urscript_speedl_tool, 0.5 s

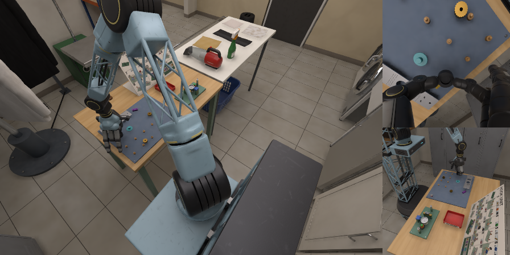R -414 813 550, 0 100 0, 1 0 -100, 29, tips 0 -28 158, 30 103 173, 0 24 160, -30 106 171. Base. Camera 863, 0 81 59, 100 0 0

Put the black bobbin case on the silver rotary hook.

speedl(in_tool([0.146, -0.146, -0.126, 0.00, 0.00, 1.03]), a=5)
rq_move(231)
set_thumb([0.000, 0.000, 0.000])
set_index([0.000, -0.005, 0.002])
set_middle([0.000, 0.000, 0.000])
set_ring([0.000, -0.010, 0.005])
set_base([0.000, 0.000, 0.000])
